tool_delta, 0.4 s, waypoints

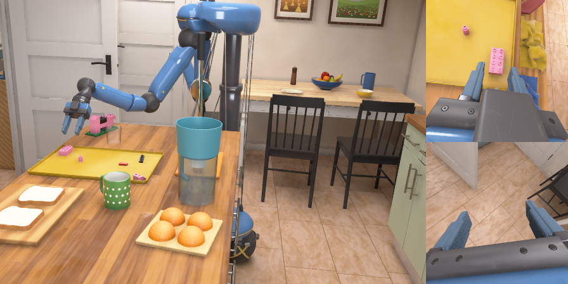R -253 499 2871, -36 67 64, 62 -34 71, 94. L -541 518 1617, -9 67 -74, -99 0 12, 43. Base. Camera 599, 1 32 95, 100 -5 0

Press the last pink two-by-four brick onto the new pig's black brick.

R500500500 L505503545504500497500 B500500500
